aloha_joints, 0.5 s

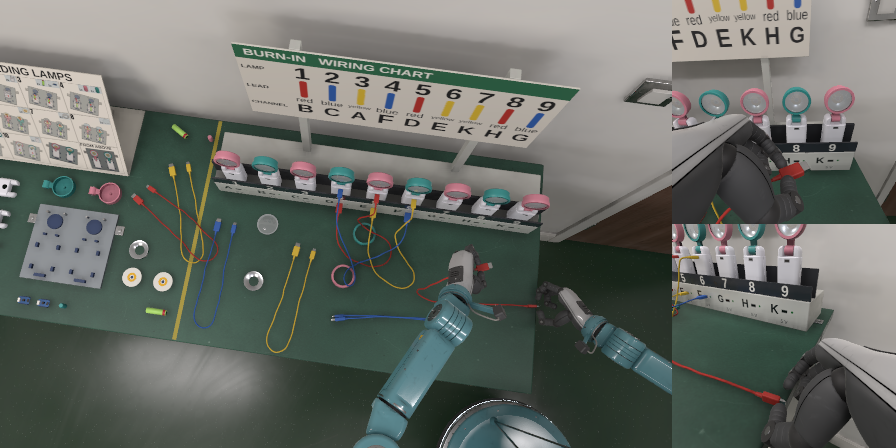R joints 47 5 -70 79 18 -42 80, 488 151 5, -8 62 -78, 99 13 0, 12, tips 17 28 106, 17 66 108, 6 44 74. L joints 51 82 -51 112 69 -35 69, 525 343 189, 21 -58 -79, -94 -35 0, 4, tips 18 -33 106, 18 -60 109, 6 -44 68. Torso joints 299. Base. Camera 287 637 1357, 24 3 -97, 15 -99 1
[0.884, 1.435, -0.896, 1.956, 1.206, -0.607, 1.198, 0.04, 0.018, -0.033, 0.106, 0.018, -0.060, 0.109, 0.006, -0.044, 0.068, 0.818, 0.086, -1.222, 1.382, 0.312, -0.734, 1.393, 0.12, 0.017, 0.028, 0.106, 0.017, 0.066, 0.108, 0.006, 0.044, 0.074, 0.299, 0.000, 0.000, 0.000]

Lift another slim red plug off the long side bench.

[0.884, 1.434, -0.896, 1.955, 1.208, -0.607, 1.196, 0.01, 0.017, -0.034, 0.105, 0.018, -0.056, 0.107, 0.006, -0.044, 0.067, 0.790, 0.044, -1.216, 1.330, 0.252, -0.716, 1.416, 0.11, 0.017, 0.029, 0.107, 0.017, 0.065, 0.108, 0.006, 0.044, 0.074, 0.299, 0.000, 0.000, 0.000]
